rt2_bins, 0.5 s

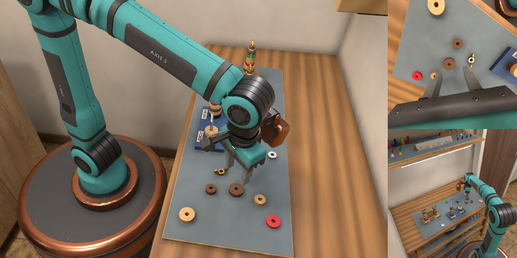R 547 -221 85, 0 1 -100, -64 77 1, 50. Camera 496 -712 712, -8 70 -71, 99 12 0

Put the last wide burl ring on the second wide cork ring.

0 128 127 118 128 128 129 140
